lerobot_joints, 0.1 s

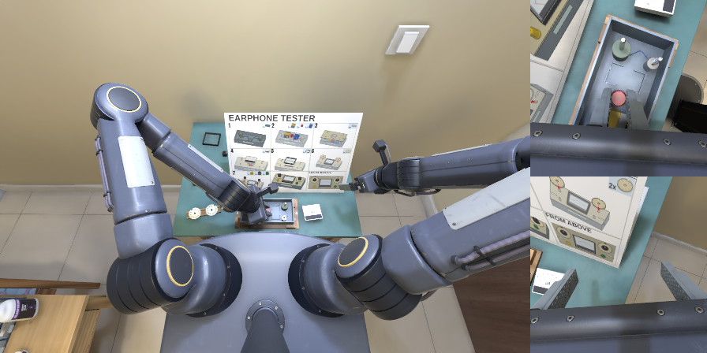R joints 39 20 7 134 53 3 65, 358 -303 905, 39 18 -91, 42 -91 0, 110. L joints 13 71 32 134 46 -38 60, 283 -8 813, 10 -40 -91, -97 -25 0, 19. Torso joints 569. Base. Head 0 63. Camera 36 -1 1563, 45 0 -89, 0 -100 0
{"right_j1.pos": 39.5, "right_j2.pos": 20.0, "right_j3.pos": 7.4, "right_j4.pos": 134.3, "right_j5.pos": 53.2, "right_j6.pos": 3.4, "right_j7.pos": 65.3, "right_grip.pos": 100, "left_j1.pos": 12.9, "left_j2.pos": 70.5, "left_j3.pos": 32.2, "left_j4.pos": 134.3, "left_j5.pos": 46.0, "left_j6.pos": -37.7, "left_j7.pos": 59.9, "left_grip.pos": 17, "t1.pos": 569.1, "forward.pos": 0.0, "left.pos": 0.0, "turn_left.pos": 0.0, "pan.pos": 0.0, "tilt.pos": 63.0}

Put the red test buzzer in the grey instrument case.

{"right_j1.pos": 39.5, "right_j2.pos": 20.0, "right_j3.pos": 7.4, "right_j4.pos": 134.3, "right_j5.pos": 53.2, "right_j6.pos": 3.4, "right_j7.pos": 65.3, "right_grip.pos": 100, "left_j1.pos": 13.5, "left_j2.pos": 71.0, "left_j3.pos": 32.0, "left_j4.pos": 134.2, "left_j5.pos": 45.1, "left_j6.pos": -37.7, "left_j7.pos": 59.9, "left_grip.pos": 0, "t1.pos": 569.1, "forward.pos": 0.1, "left.pos": 0.0, "turn_left.pos": 0.0, "pan.pos": 0.0, "tilt.pos": 63.0}
